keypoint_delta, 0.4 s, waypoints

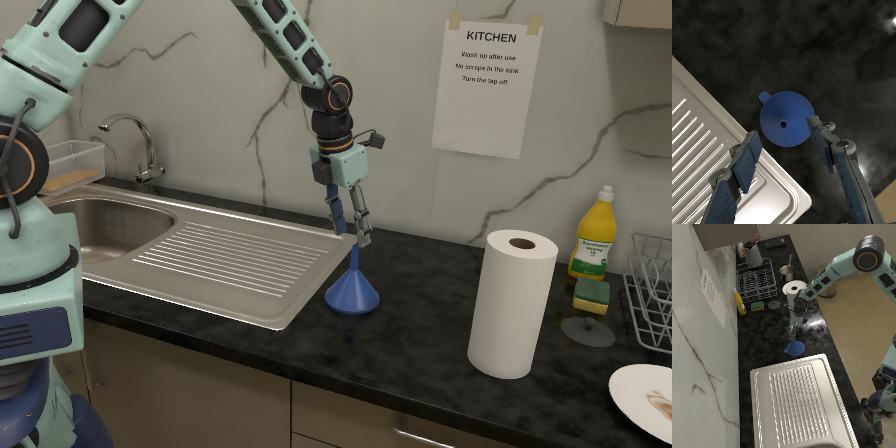R 48 431 959, 20 97 15, 63 -1 -78, 60. Camera 594, 2 40 92, 100 -4 0

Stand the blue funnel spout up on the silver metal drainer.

R513558510509499489492499510
